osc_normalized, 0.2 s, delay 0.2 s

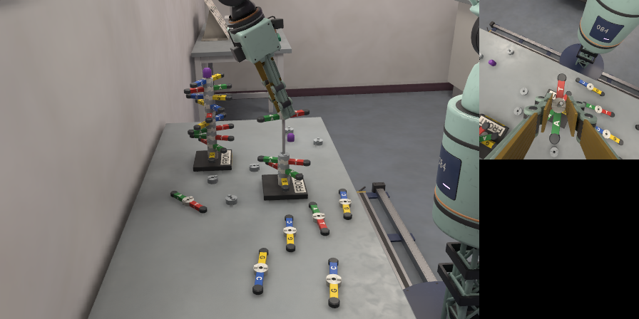R 565 -62 246, -37 -11 -92, -30 96 0, 31. Camera 679 1141 645, 1 -91 -41, -100 1 -4

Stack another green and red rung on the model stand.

[0.000, 0.001, -0.194, 0.000, 0.000, 0.000, 0.77]
